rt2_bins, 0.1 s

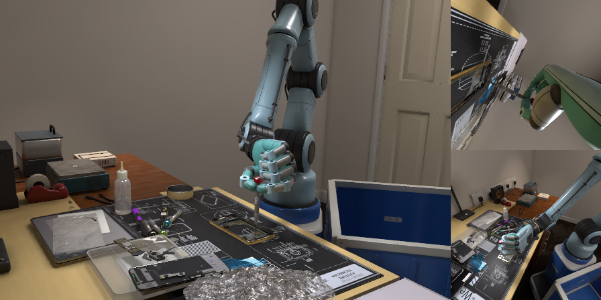R 289 518 114, 35 92 -15, -93 36 3, 0, tips 21 45 127, 23 64 129, 8 53 75, -12 51 67, -26 49 61. Camera 180 1314 361, 21 -96 -21, -98 -21 2

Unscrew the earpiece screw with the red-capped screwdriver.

0 128 127 128 128 128 112 255 128 128 128 128 128 128 128 128 128 128 128 128 128 128 128
